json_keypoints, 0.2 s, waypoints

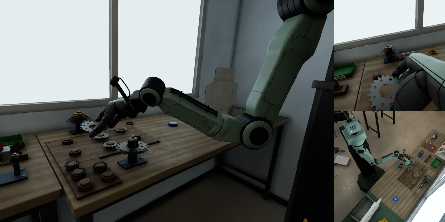R 336 566 110, 6 69 -72, 100 -7 1, 50, tips 19 9 149, 20 103 150, 8 53 78, -14 50 69. Base. Camera -327 555 331, 91 -35 -23, -34 -94 6
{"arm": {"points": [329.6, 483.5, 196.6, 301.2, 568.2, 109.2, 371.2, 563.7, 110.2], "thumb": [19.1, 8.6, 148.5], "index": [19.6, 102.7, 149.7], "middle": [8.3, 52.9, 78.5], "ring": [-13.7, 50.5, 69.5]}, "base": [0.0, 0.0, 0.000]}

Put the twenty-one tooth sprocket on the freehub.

{"arm": {"points": [296.3, 441.2, 202.1, 286.3, 526.5, 114.0, 339.7, 516.3, 114.8], "thumb": [19.7, 16.0, 148.6], "index": [20.2, 96.7, 149.6], "middle": [8.3, 52.0, 79.6], "ring": [-13.6, 49.7, 70.8]}, "base": [0.1, 0.0, 0.000]}
